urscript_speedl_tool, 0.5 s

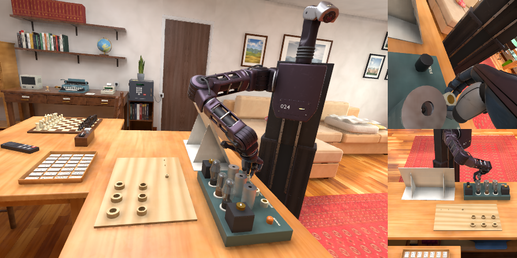R 238 384 725, 1 100 -3, 64 2 77, 18, tips 13 23 104, 20 53 105, 6 53 105, -8 36 47, -18 35 42. Base. Camera 1259, 2 28 96, 100 -8 0

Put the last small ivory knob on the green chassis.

speedl(in_tool([0.000, 0.001, 0.011, 0.00, 0.00, 0.00]), a=5)
rq_move(247)
set_thumb([0.000, 0.000, 0.000])
set_index([0.000, 0.000, 0.000])
set_middle([0.000, 0.000, 0.000])
set_ring([0.000, 0.000, 0.000])
set_little([0.000, 0.000, 0.000])
set_base([0.000, 0.000, 0.000])
